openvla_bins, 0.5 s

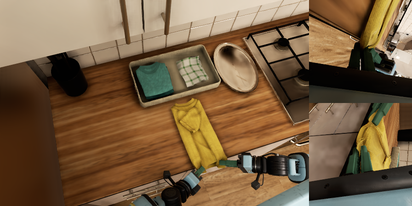R 290 256 1019, -86 7 50, -47 -44 -76, 4. L 194 281 1003, 64 -33 69, 37 -66 -65, 5. Base. Camera 1944, 1 -42 -91

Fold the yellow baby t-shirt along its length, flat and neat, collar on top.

129 122 120 106 131 138 4 124 124 118 111 137 109 4 128 128 128
